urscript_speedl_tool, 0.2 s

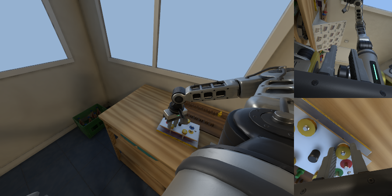R 142 453 355, 0 100 0, -93 0 -37, 27. L -251 317 40, 92 0 40, 0 -100 -1, 25. Base. Camera 1318, 0 59 81, 100 0 0

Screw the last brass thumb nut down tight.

speedl(in_tool([-0.004, 0.001, 0.000, 0.03, 0.01, 2.10]), a=5) # right
rq_move(255) # right
speedl(in_tool([0.000, 0.000, 0.000, 0.00, 0.00, 0.00]), a=5) # left
rq_move(198) # left
set_base([0.000, 0.000, 0.00])
